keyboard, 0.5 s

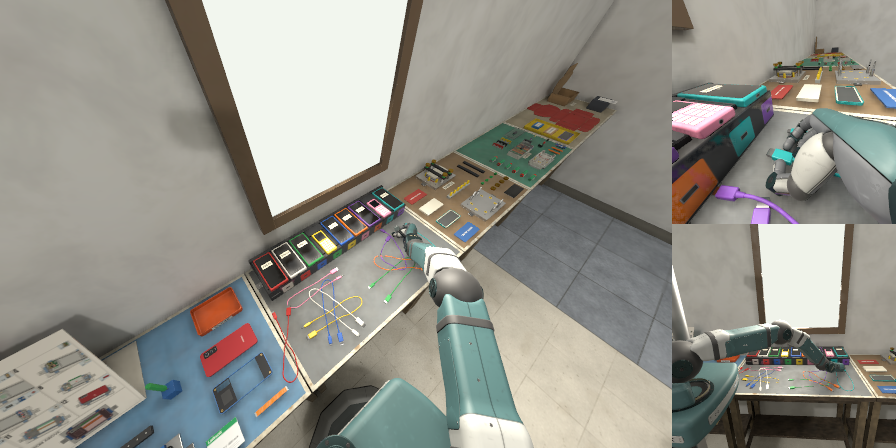R 289 828 657, -43 71 56, 79 -1 62, 9, tips 18 30 106, 18 64 107, 6 44 74. Base. Head 52 50. Camera 826, 0 77 64, 100 0 0

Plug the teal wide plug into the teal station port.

> f6 x1 thumb 0 -3 0 index 0 -4 0
